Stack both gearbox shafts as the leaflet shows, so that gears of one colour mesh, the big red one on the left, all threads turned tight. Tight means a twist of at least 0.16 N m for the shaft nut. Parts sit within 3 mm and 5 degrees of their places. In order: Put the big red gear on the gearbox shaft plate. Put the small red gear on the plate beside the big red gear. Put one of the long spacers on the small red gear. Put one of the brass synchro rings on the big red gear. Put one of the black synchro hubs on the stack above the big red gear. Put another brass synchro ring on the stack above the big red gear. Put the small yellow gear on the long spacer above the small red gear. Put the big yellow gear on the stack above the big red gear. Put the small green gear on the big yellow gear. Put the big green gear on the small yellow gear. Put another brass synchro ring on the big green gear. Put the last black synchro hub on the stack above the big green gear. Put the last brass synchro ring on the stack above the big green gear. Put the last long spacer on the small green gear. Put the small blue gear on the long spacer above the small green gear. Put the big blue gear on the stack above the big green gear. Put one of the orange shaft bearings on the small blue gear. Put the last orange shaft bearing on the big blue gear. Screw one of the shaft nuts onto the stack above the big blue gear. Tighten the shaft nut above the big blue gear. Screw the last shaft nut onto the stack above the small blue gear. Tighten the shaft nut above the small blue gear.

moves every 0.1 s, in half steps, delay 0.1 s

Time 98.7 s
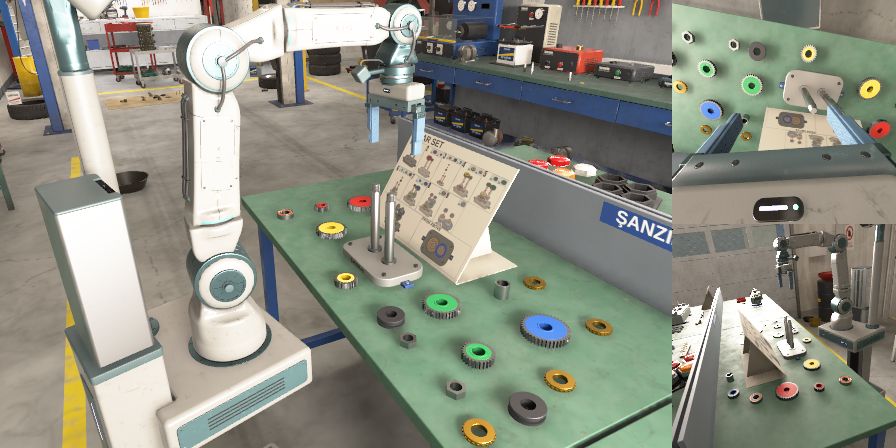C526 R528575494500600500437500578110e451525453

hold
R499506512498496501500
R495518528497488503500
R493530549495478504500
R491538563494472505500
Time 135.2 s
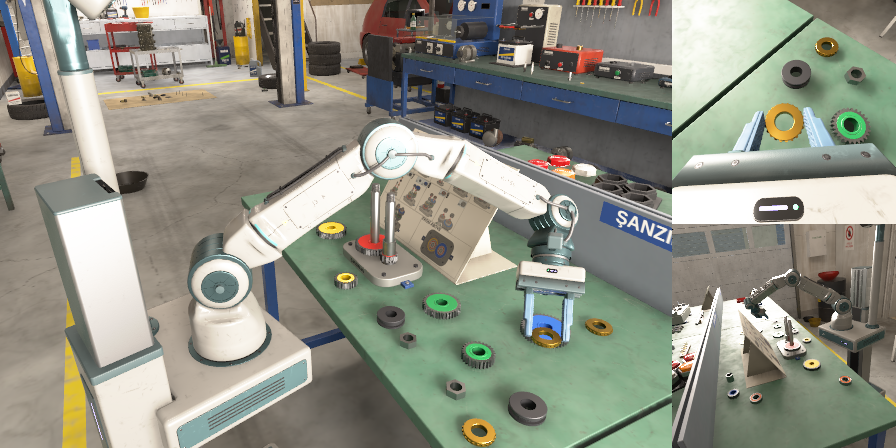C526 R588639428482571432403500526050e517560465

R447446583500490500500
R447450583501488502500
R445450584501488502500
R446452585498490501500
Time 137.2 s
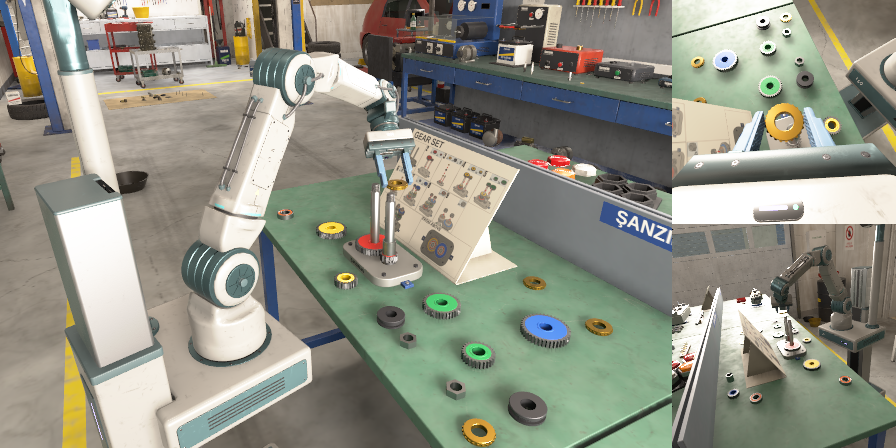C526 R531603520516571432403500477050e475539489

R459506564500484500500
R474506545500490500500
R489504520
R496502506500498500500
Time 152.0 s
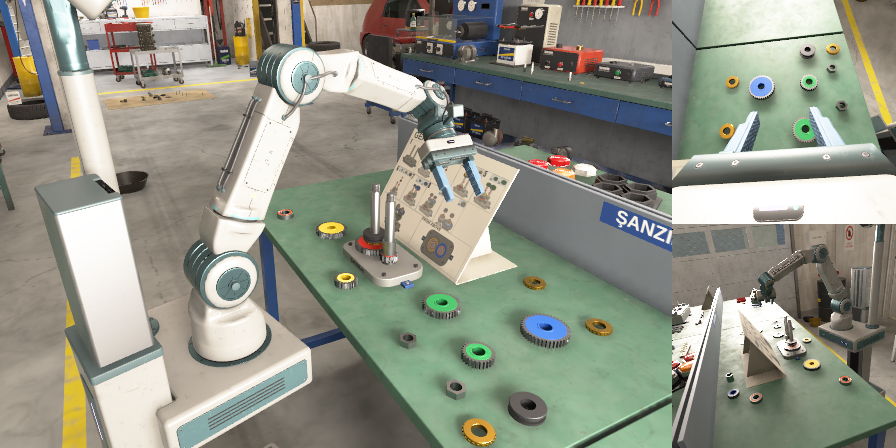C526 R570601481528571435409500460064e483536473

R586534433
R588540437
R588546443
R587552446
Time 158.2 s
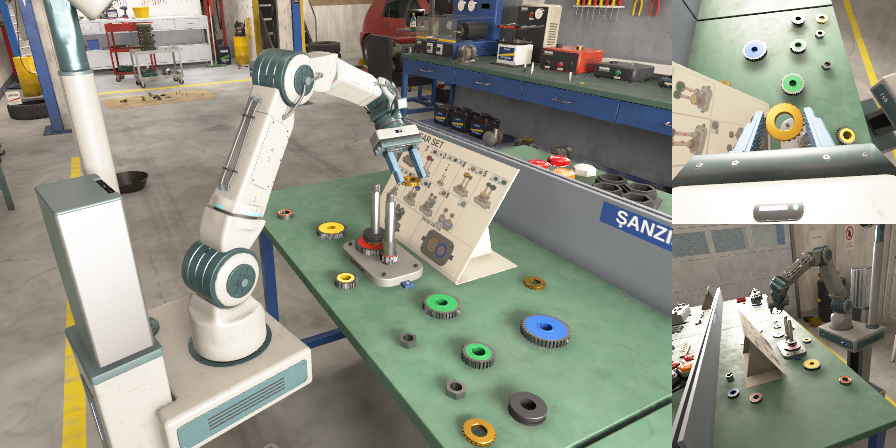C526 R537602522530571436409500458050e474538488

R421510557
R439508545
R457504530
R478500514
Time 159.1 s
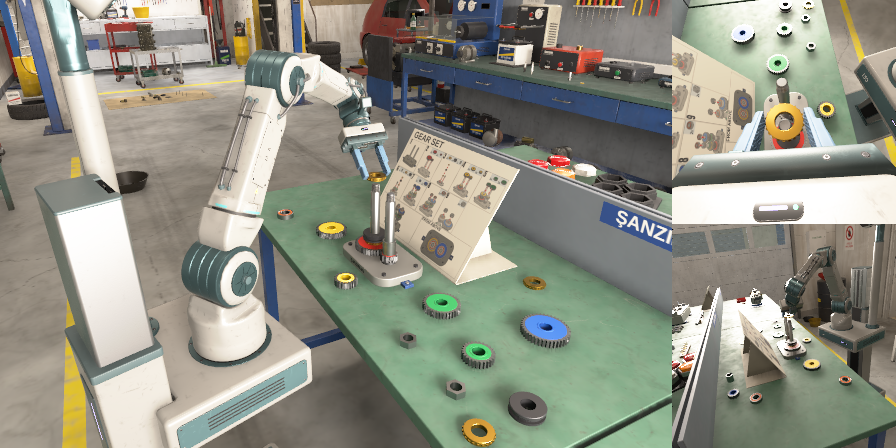C526 R523604532529571436409500458050e470539493

R500522500
R501528502
R500530500
R500532500
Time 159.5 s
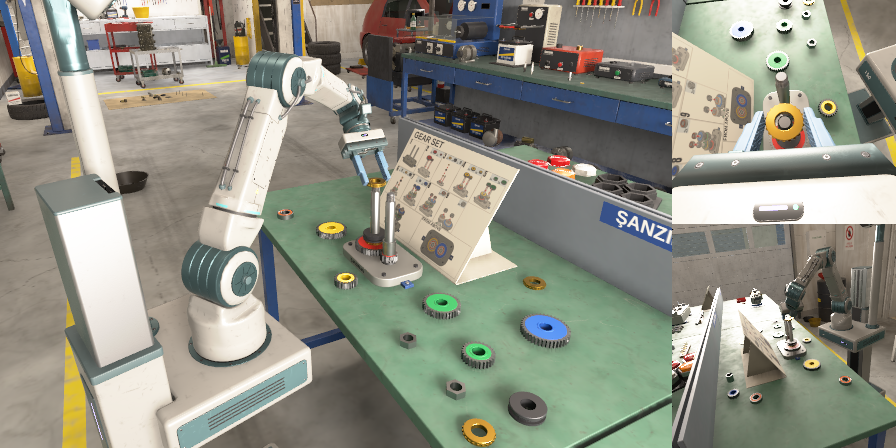C526 R523610532529571436409500458050e471540494

R500536500
R500546500
R500558500
R500570500
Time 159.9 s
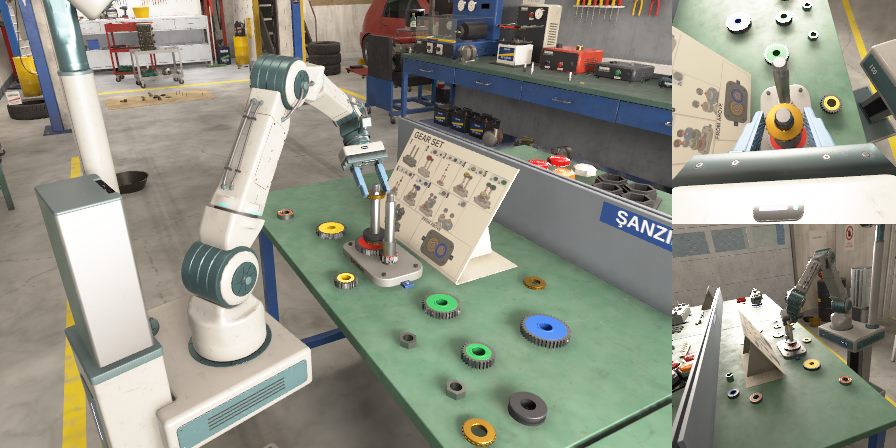C526 R523619532530571436409500458050e473542497

R500576500
R500574500
R500568500
R500552500
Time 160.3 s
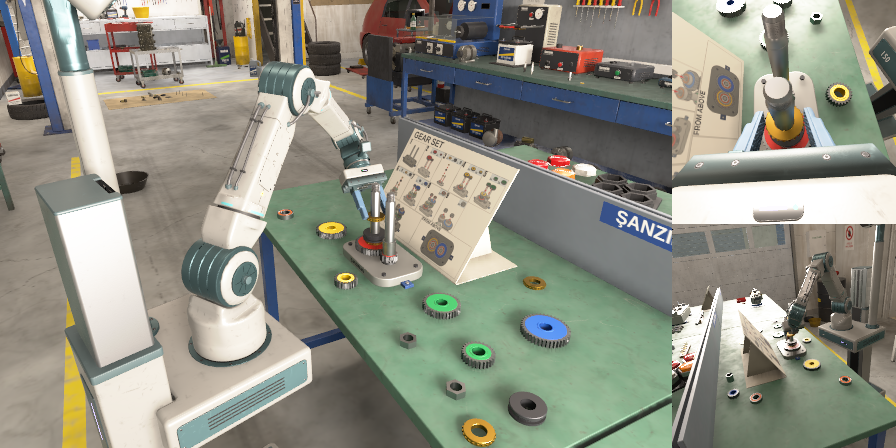C526 R523634532529570435409500458050e476547502

R500536500
R499522498
R500514500
R500506500
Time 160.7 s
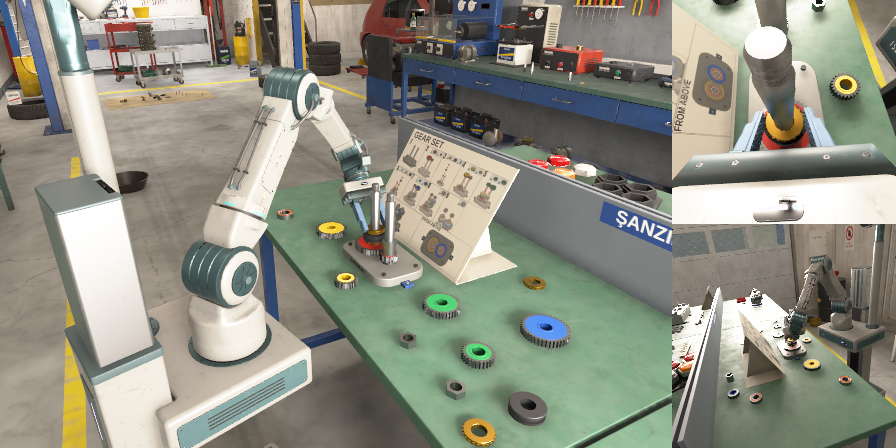C526 R523640532530571436409500458050e477549504

hold
hold
R500498500500500500510
R500498500500500500509
hold
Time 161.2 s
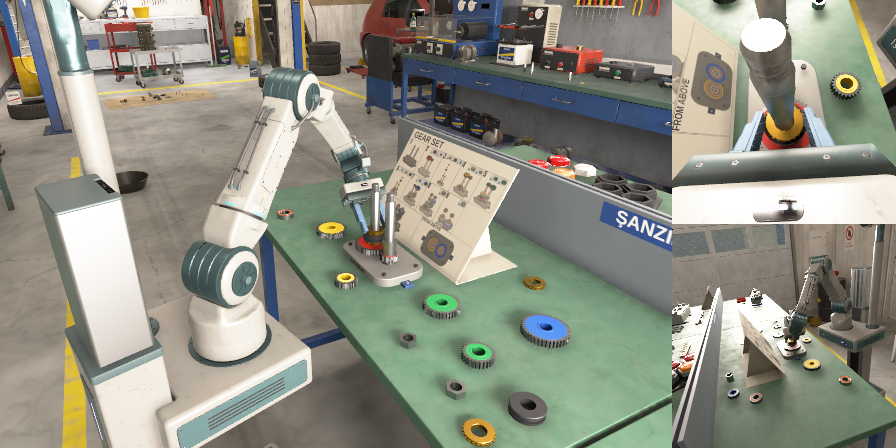C526 R523640532530571436409500458060e477549504

hold
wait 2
R495486509
R488472518500496500500
R470462522500484500500
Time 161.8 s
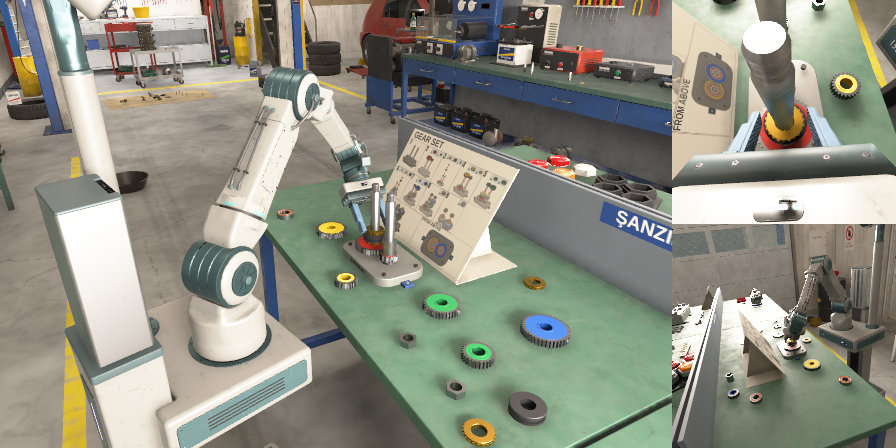C526 R523639534530571436409500458059e476548504

R452466515500472500500
R433484488500472500500
R425506459500476500500
R430526437500484500500
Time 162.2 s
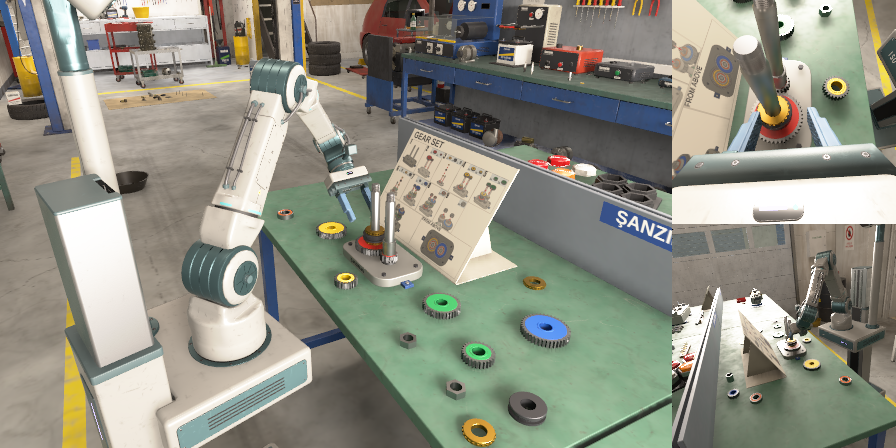C526 R512634534540571442418500443059e467541498

R442536423500490500512
R462542414501494502500
R477540409501496502500
R494538408
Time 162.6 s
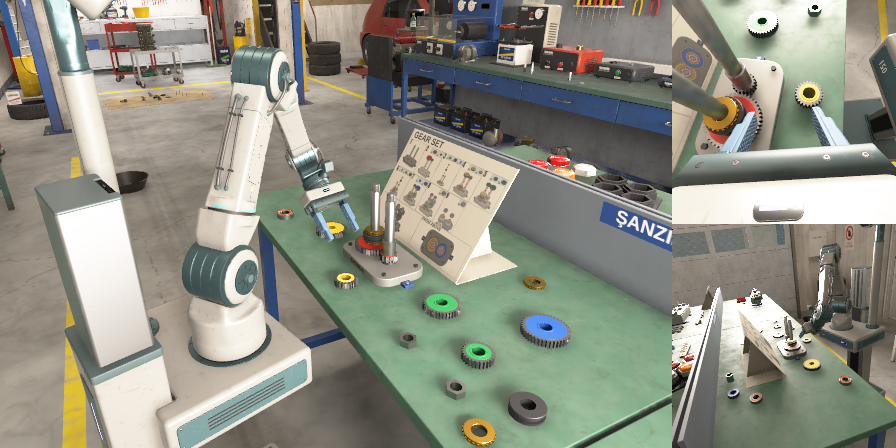C526 R501641518545571445422500437071e462535490

R510534414498498501500
R517524435
R516514458
R511506480
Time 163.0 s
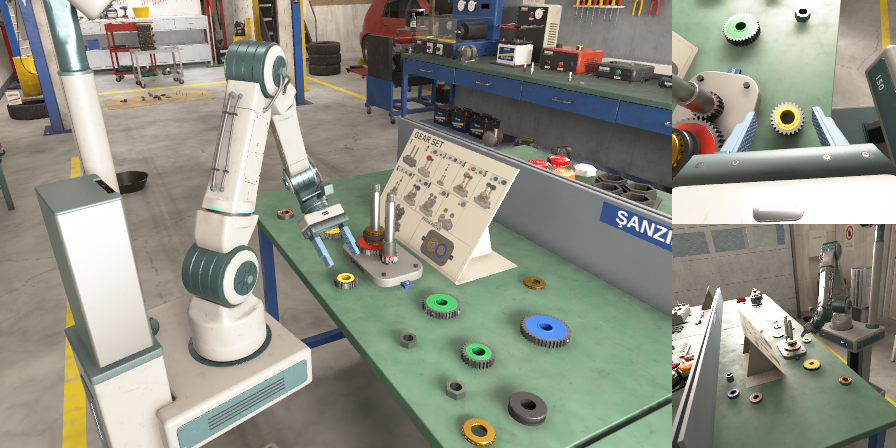C526 R503647502545571446423500436071e463534486

hold
hold
hold
R500516500
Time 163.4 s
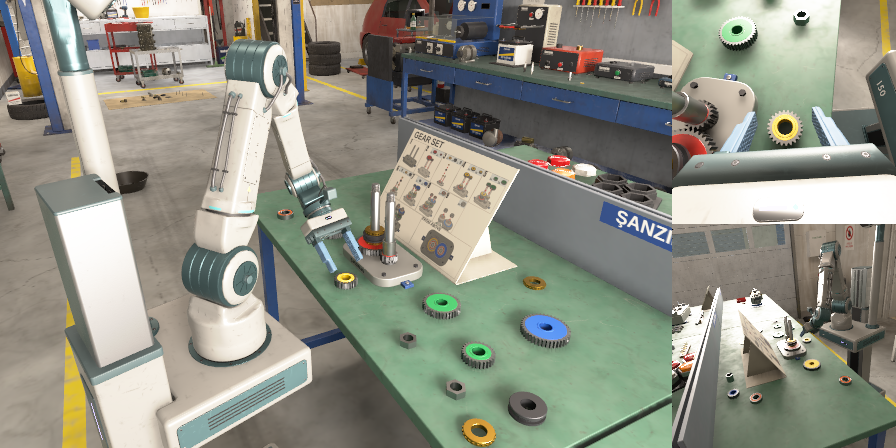C526 R504648501545571445423500436071e463534485

R502534499
R503546501e528522533
R503548501e526524534
R502538499
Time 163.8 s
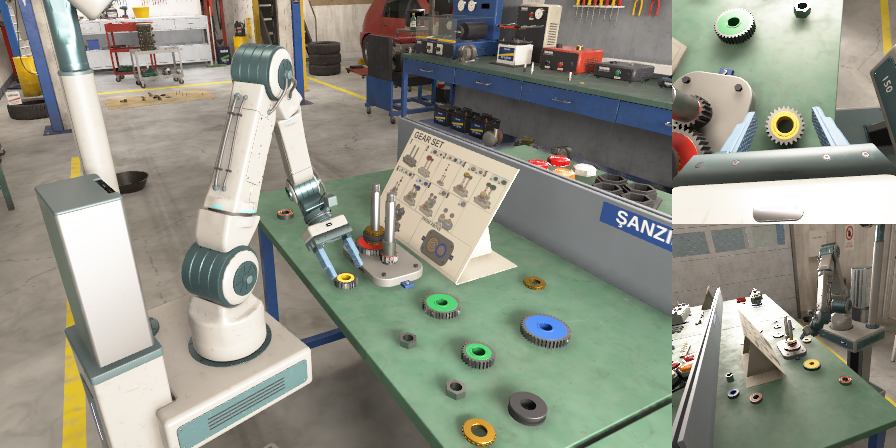C526 R504655501545570445423500436071e467538492

R500524500
R497510499
R499504498
hold
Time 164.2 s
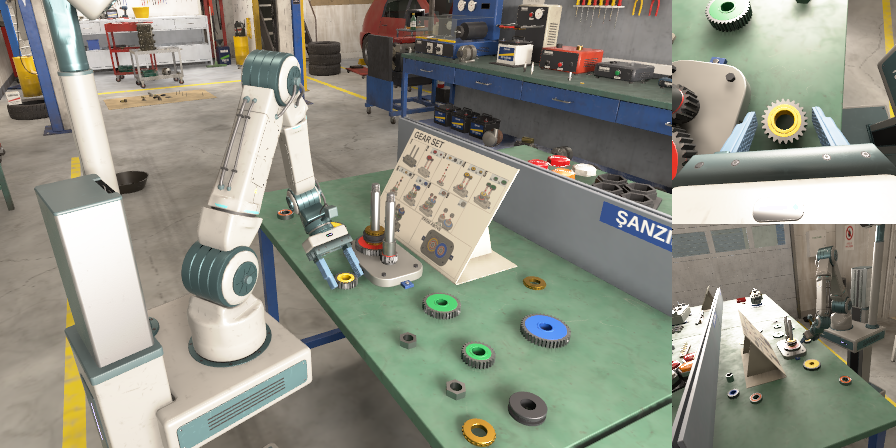C526 R504659501545570445423500436071e468539494

hold
R500500500500500500471
hold
hold
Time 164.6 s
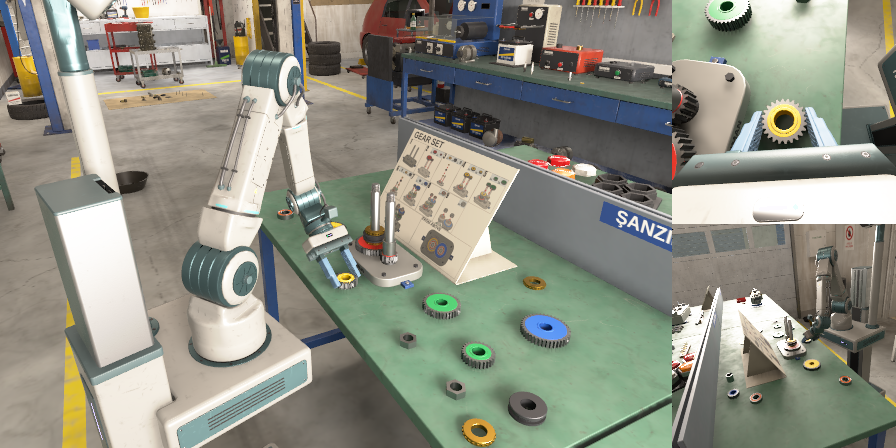C526 R504659500545571445423500436053e468539494

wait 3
R501480502500496500500
R503456501500490500500
R505426502502480499500
R509406505500470500500
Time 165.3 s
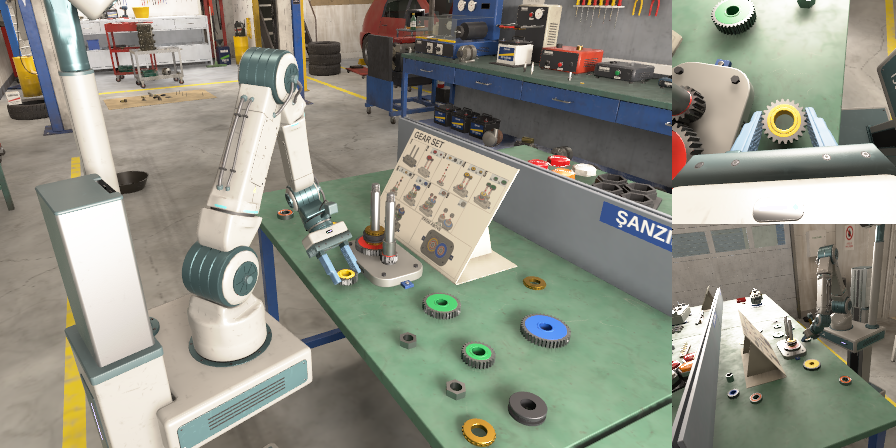C526 R505654501548571448426500432053e464535487

R513396510500464500500
R516396512499462498500
R522402514499460498500
R525406517499460498500
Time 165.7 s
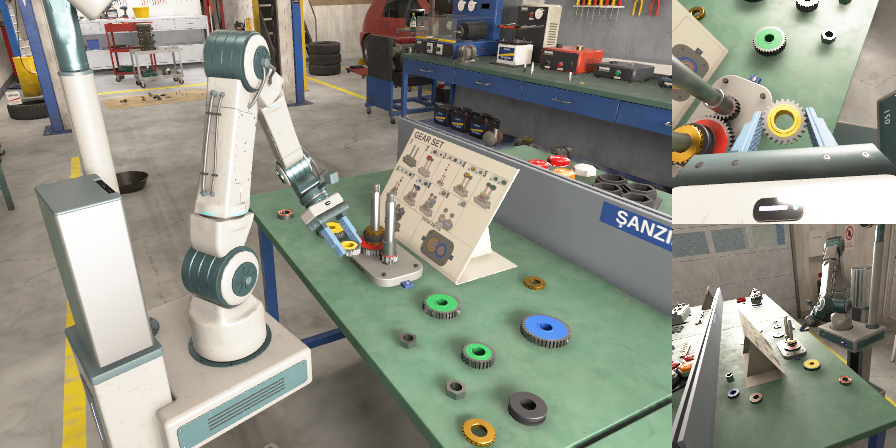C526 R508633503559571462446500416053e452526466

R530410517500462500500
R531414521500462500500
R535422524499462498500
R538430527499460498500
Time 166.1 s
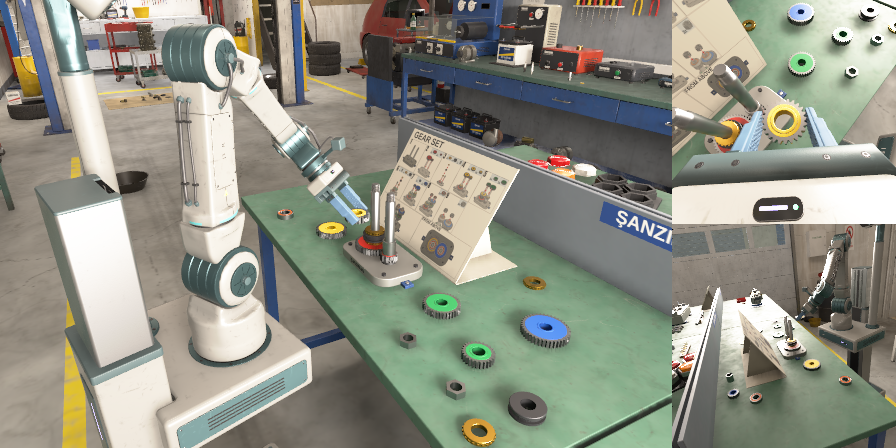C526 R514615507567571480471500404053e443524451

R545438526500460500500
R548448529502462499500
R551464532501462497500
R553482535499464498500
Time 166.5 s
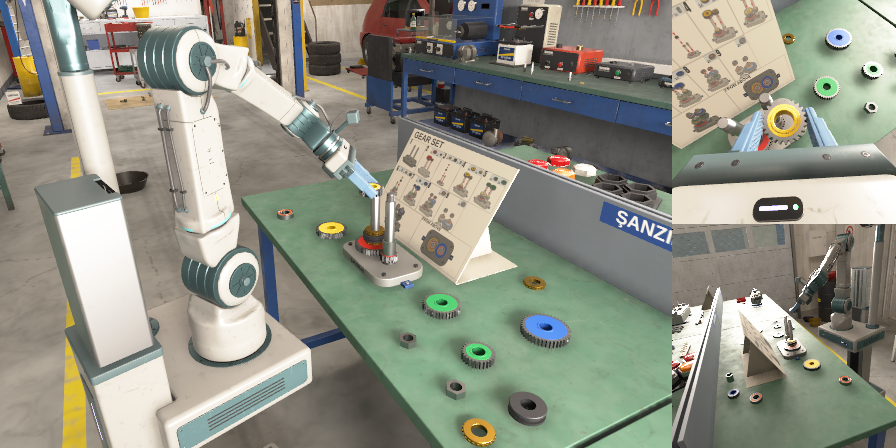C526 R523603512570571499498500400053e440525445

R545500528500472500500
R535514519500482500500
R517514510
hold
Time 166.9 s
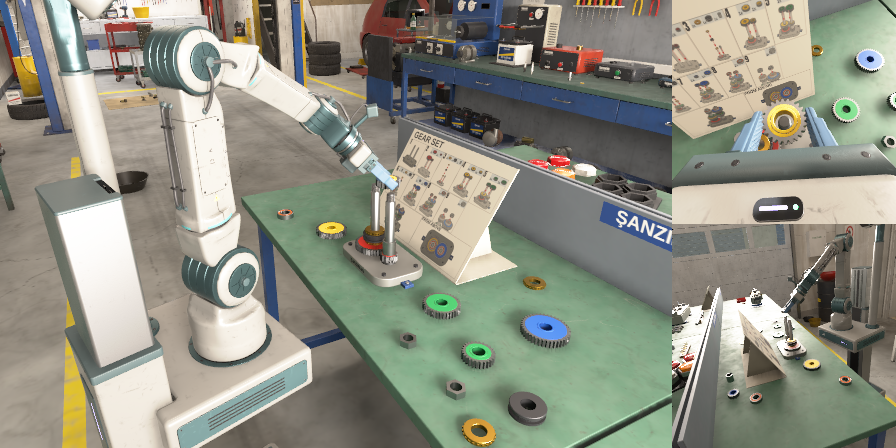C526 R532604518570571511516500401053e443524448

hold
hold
R500510500
R502522499
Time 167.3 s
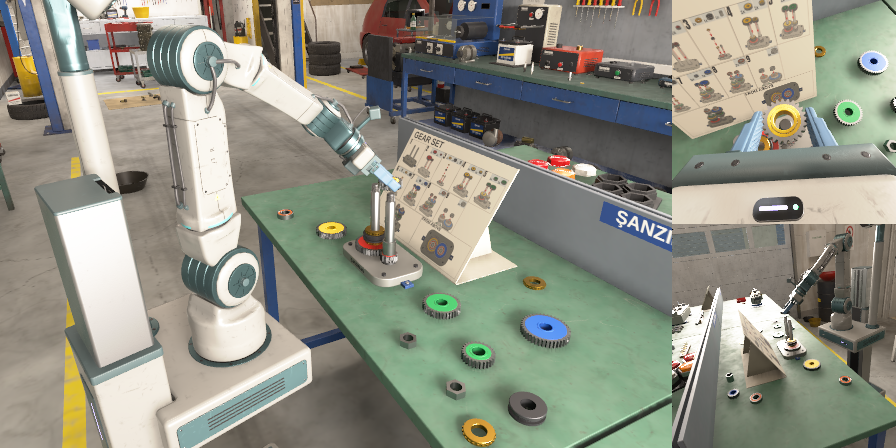C526 R532604518570571511516500401053e443524448

R502530499
R500530500
R499530498
R499532498
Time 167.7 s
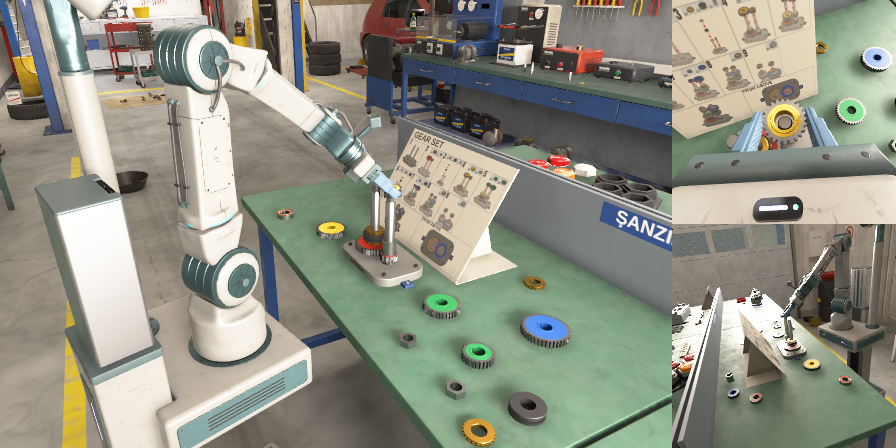C526 R532610518570571511516500401053e445525451

R500540500
R500550500
R498564501
R497574499
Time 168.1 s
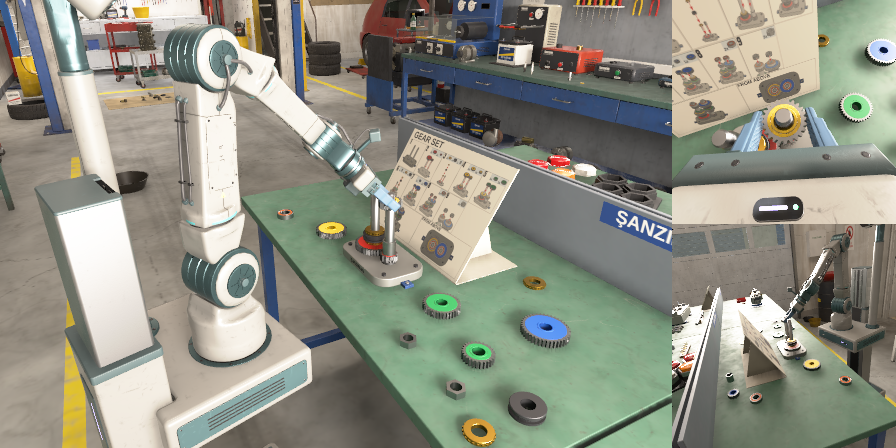C526 R532619518570570511516500401053e450525457

R497574499
R497566499501498502500
R497550499
R497536499
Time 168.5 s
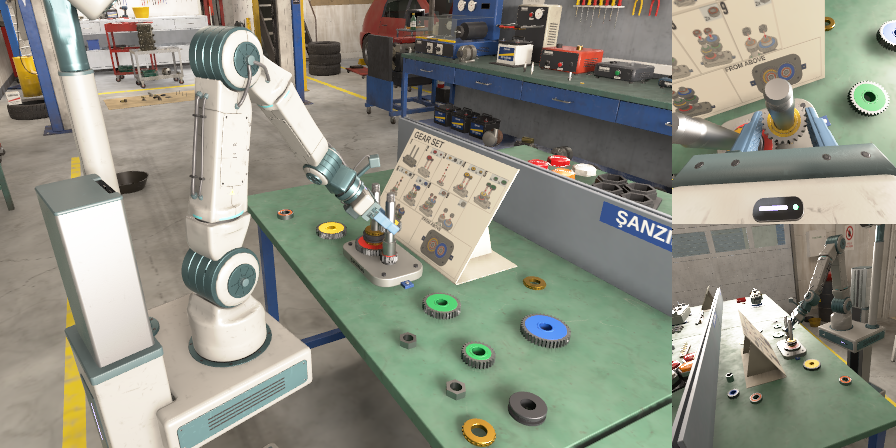C526 R532634518570571512517500401053e457527465

R497522499
R497514499
R497506499
hold
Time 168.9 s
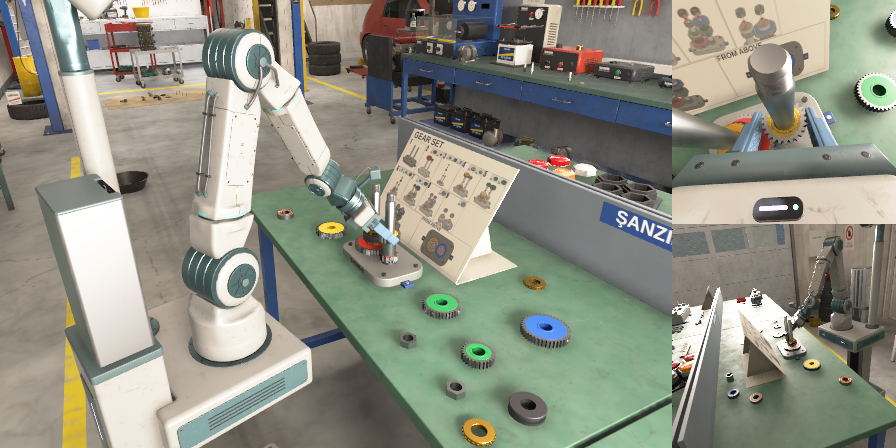C526 R532638518570571512517500401053e459528468

hold
R499500498500502500510
hold
R499498498
hold
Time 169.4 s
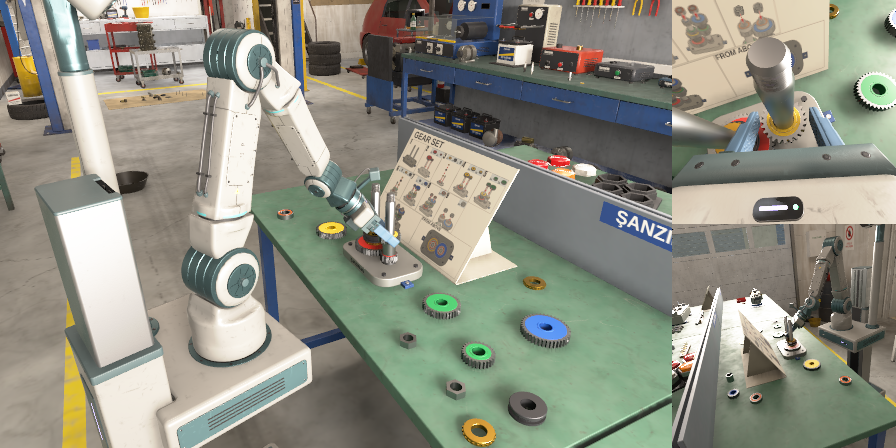C526 R532639518570571512516500401063e459528468

R500498500
hold
hold
hold
R488484497
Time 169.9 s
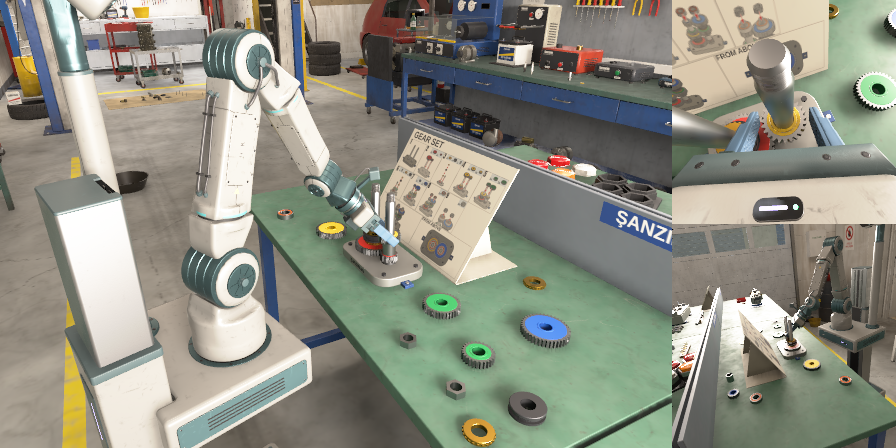C526 R532638518570571512516500401063e459527468

R471466498
R446452502
R428452515
R419478539
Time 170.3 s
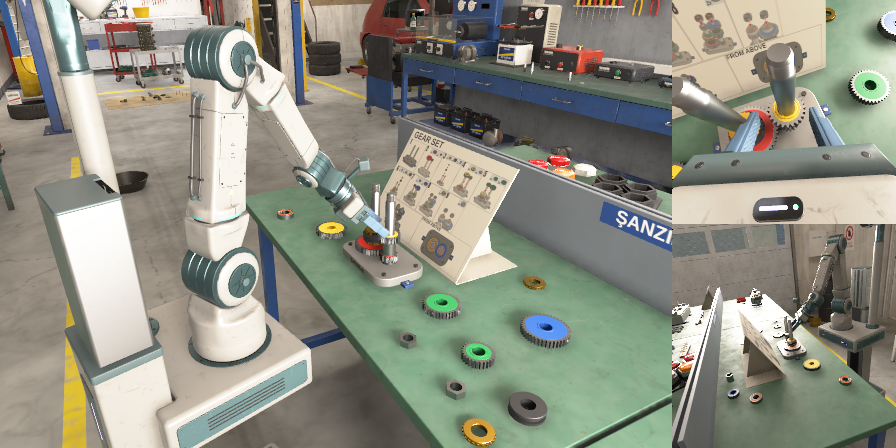C526 R522630519570570512516500401063e450525459

R419510563
R427534581
R435540586500500500539
R441544588
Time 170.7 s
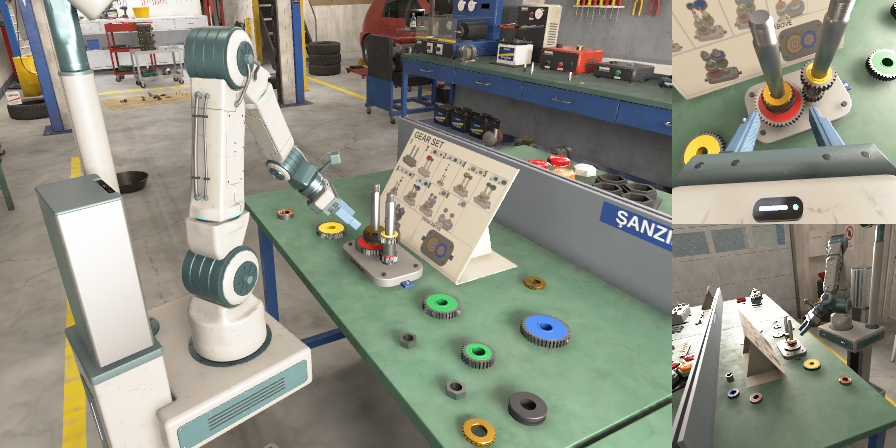C526 R507634533570570512516500401072e452527470

R449544593
R456544598
R463540600
R475536601
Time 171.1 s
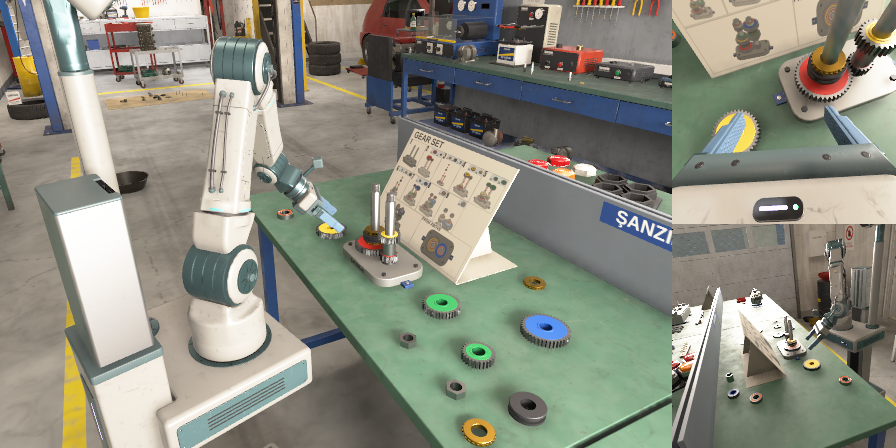C526 R497643554570570511516500401102e457535490

R485530599
R494520579
R500510555
R502502525
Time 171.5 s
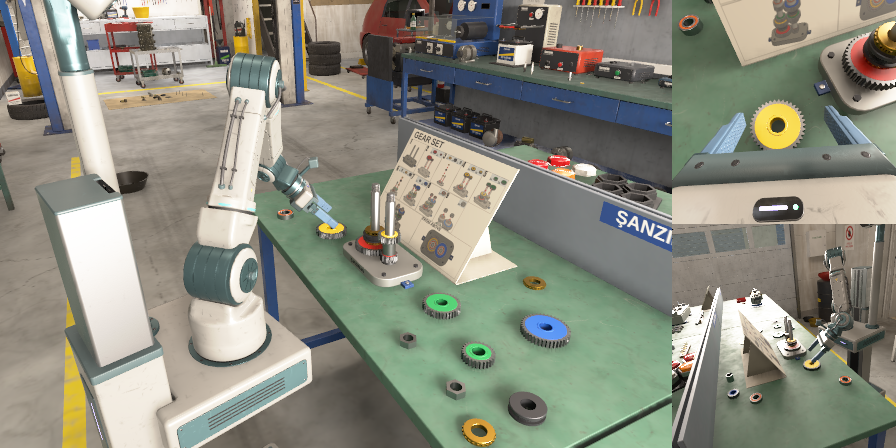C526 R495648570570570511516500401102e459543503

R501500508
hold
hold
hold
R500516500
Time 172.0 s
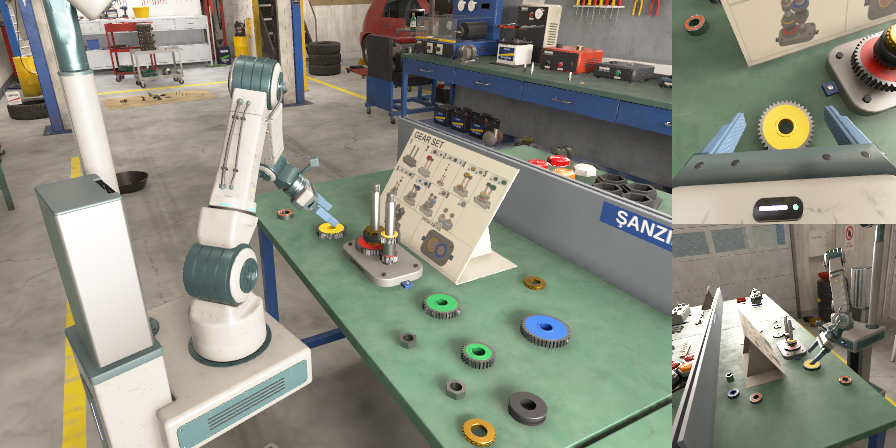C526 R496648571570570512516500401102e459543504

R502534499
R502546499
R502546499
R500536500
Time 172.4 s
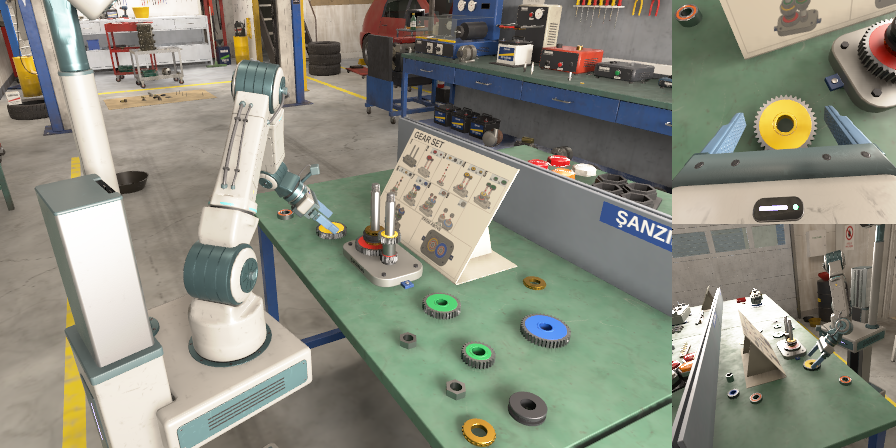C526 R496656571570570512516500401102e460547508

R500524500
hold
hold
R500500500
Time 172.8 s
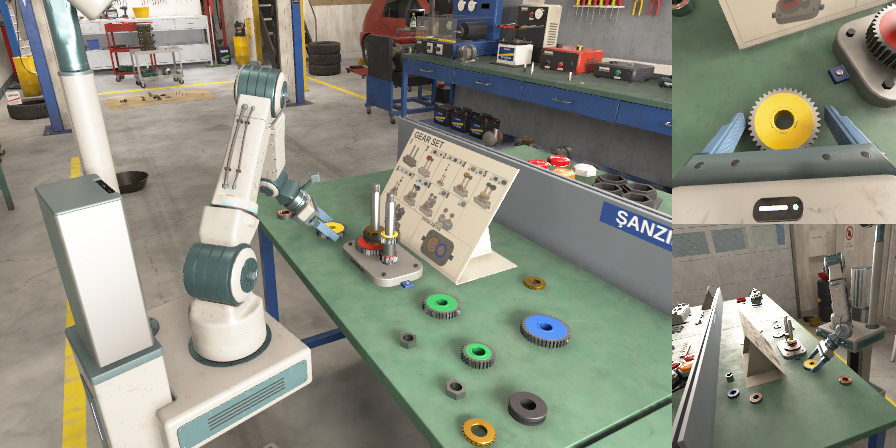C526 R496659571570570512516500401102e460549510

R500500500501500502472
hold
hold
hold
hold
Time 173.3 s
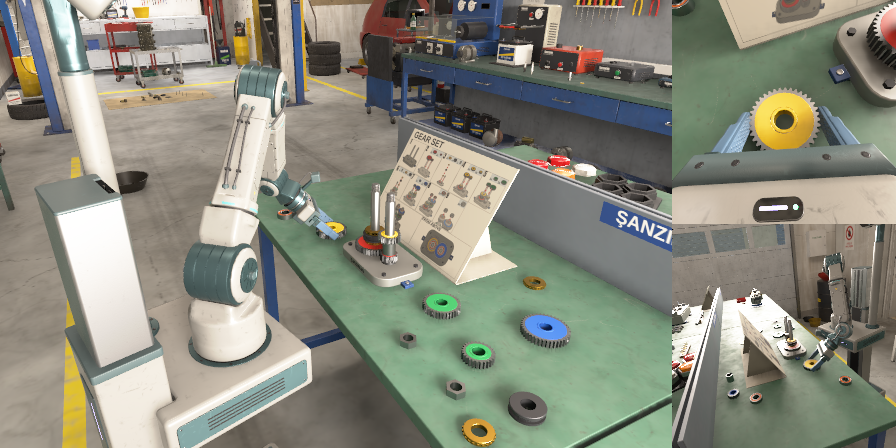C526 R496659571570571512517501401086e460548510

hold
R499482498500504500500
R501458497500508500500
R505426496499516498500
R506404489499524498500
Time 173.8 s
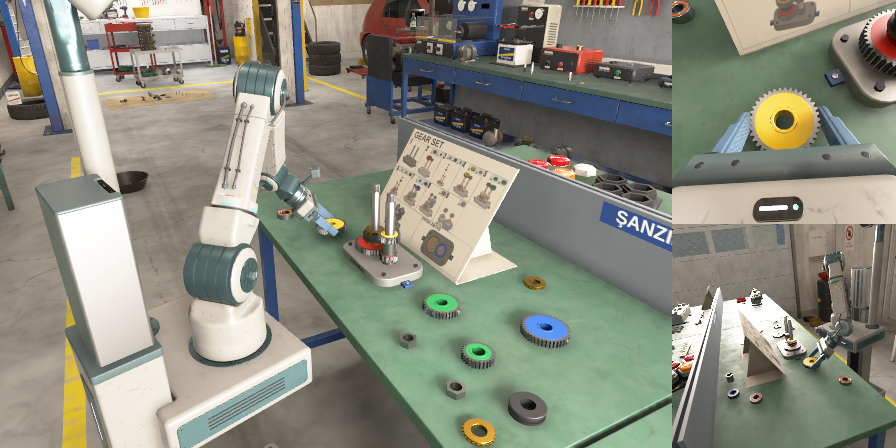C526 R496652571570571507511500401086e460546507

R509394485500528500500
R513390479502528499500
R520392471501526497500
R526396464499526498500
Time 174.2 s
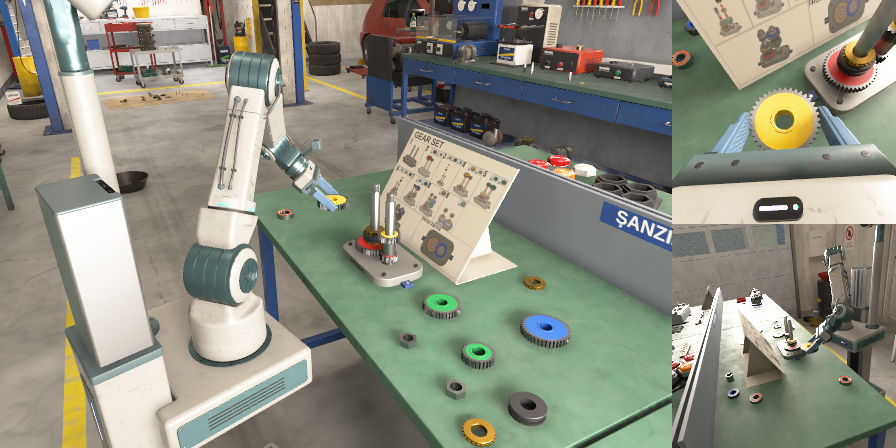C526 R499631566570571494491500400086e458539498

R531400457499524498500
R536406453500522500500
R543414444501520497500
R548424437501518497500
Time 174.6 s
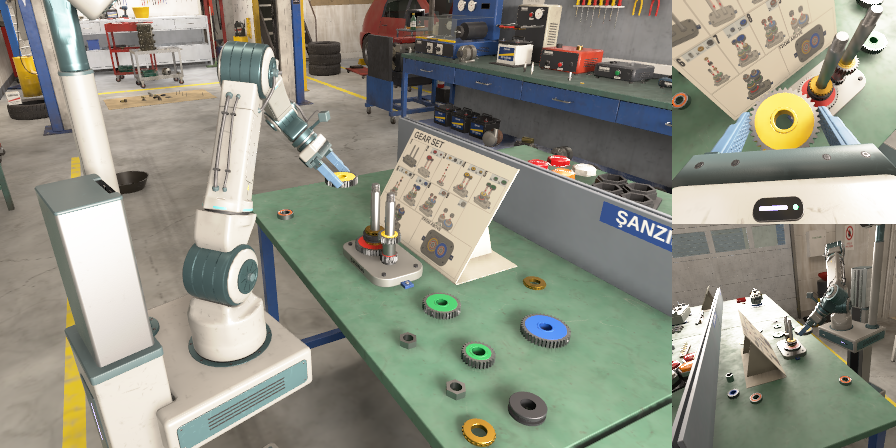C526 R506612557568571483475500403086e458534487

R554436430499516498500
R557448426500512500500
R560470423500508500500
R557490426499506498500
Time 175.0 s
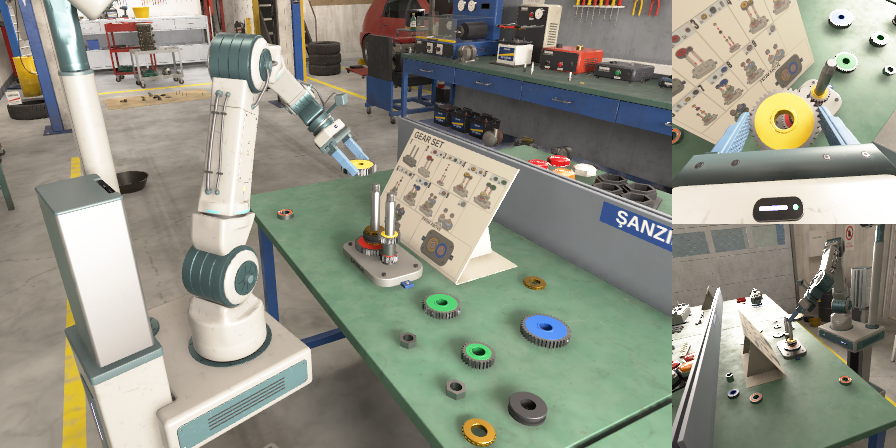C526 R517602542566571477467500406086e457529476

R544506445
R528512465
R512506484500500500500
hold
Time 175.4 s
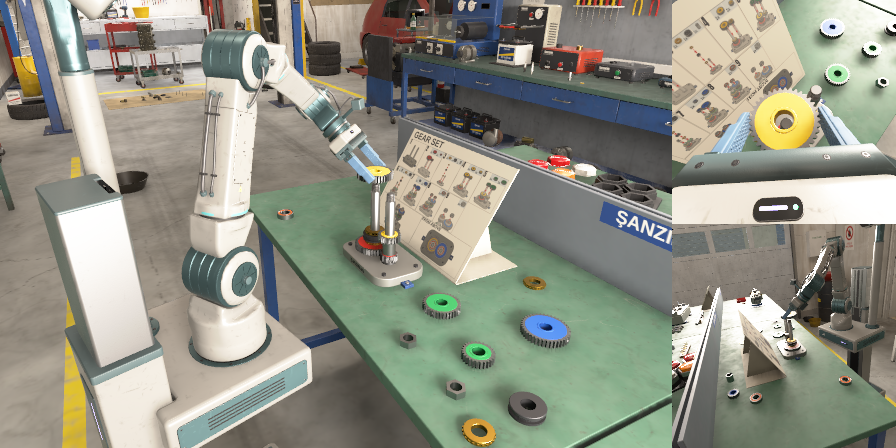C526 R524604533566571475465500406086e456528472

R498496501
hold
hold
hold
R498510501
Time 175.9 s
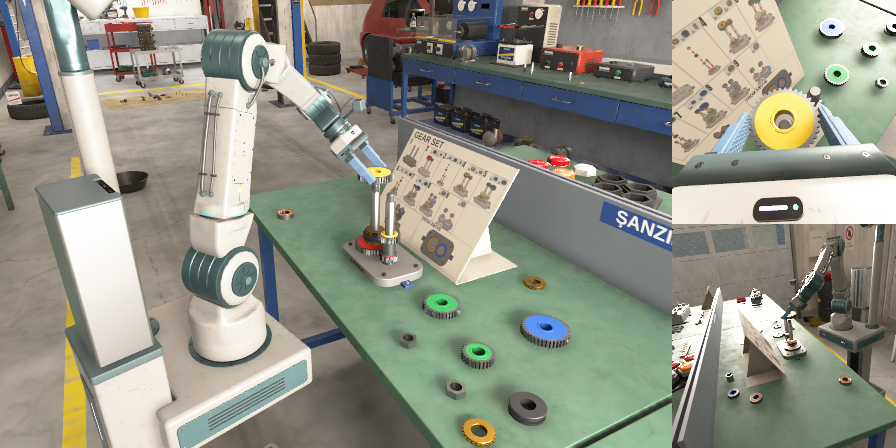C526 R524604533566571475465500406086e456528472

R498524501
R498532501
R497532499
R497534499
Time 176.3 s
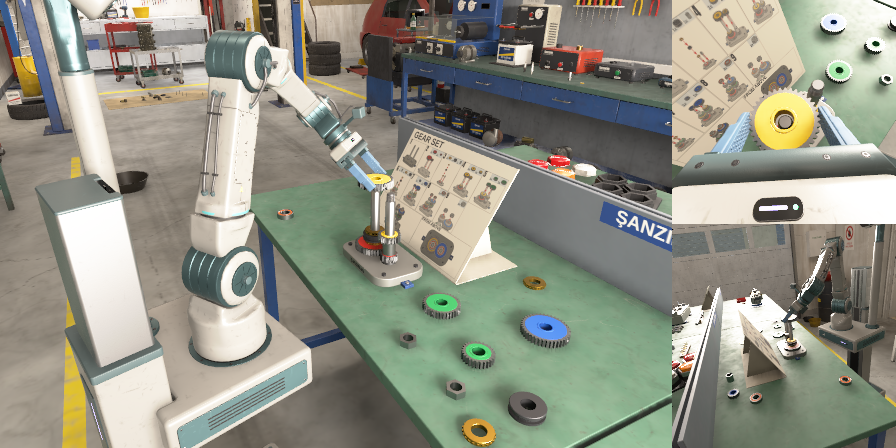C526 R524610533566571475465500406086e458529474

R499538498
R499554498
R497570499
R497580499
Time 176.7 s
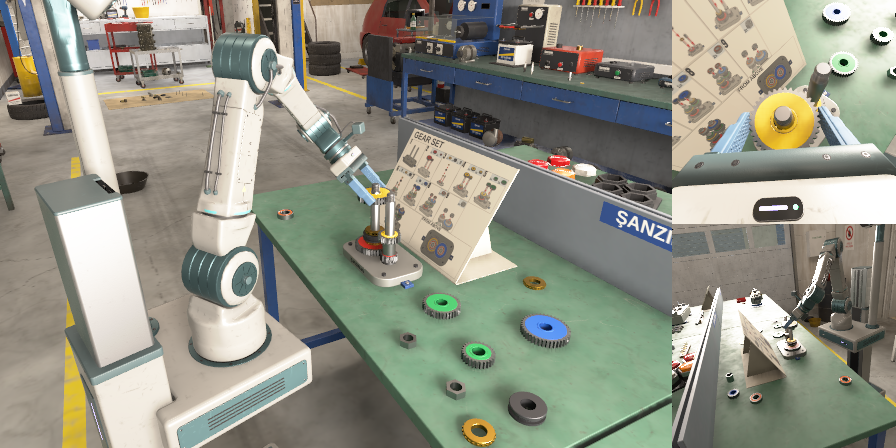C526 R524622533566571475465500406086e460531479

R498578501
R498562501
R497542499
R497524499
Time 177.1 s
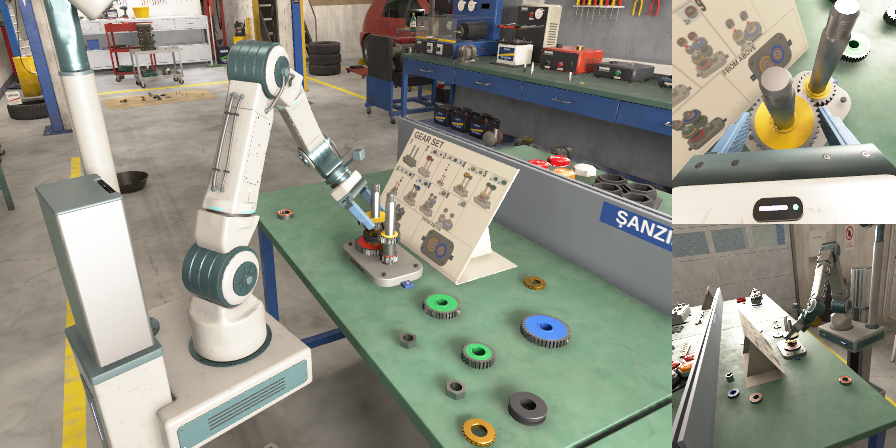C526 R524636533566571475465500406086e464535487

R497516499
hold
hold
hold
